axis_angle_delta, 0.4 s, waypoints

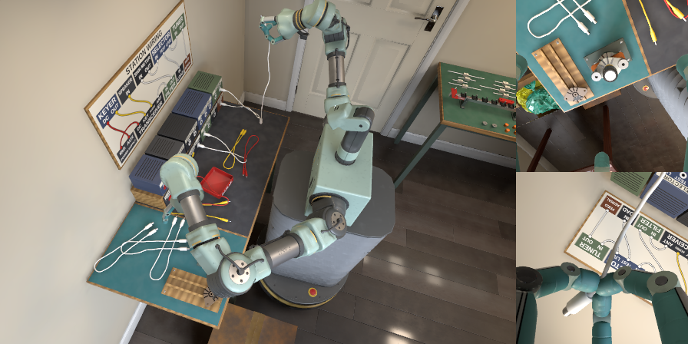R 391 -367 559, 79 -28 -55, 27 96 -11, 0, tips 0 -11 132, 1 1 132, -8 5 131. L 458 281 310, 0 0 -100, 0 -100 0, 142, tips 0 82 147, 71 -41 147, -71 -41 147. Base. Camera 201 659 1190, 9 -55 -83, -97 -23 5

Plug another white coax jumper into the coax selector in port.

right position: 4.1 8.0 1.4; rotation: -0.19 -0.98 0.00 0.9; gripper: 1.0; thumb: 0.0 1.5 -1.2; index: -2.1 -1.2 -2.2; middle: 2.0 -1.1 -1.8
left position: 0.0 0.0 0.0
base: 0.0 0.0 0.0
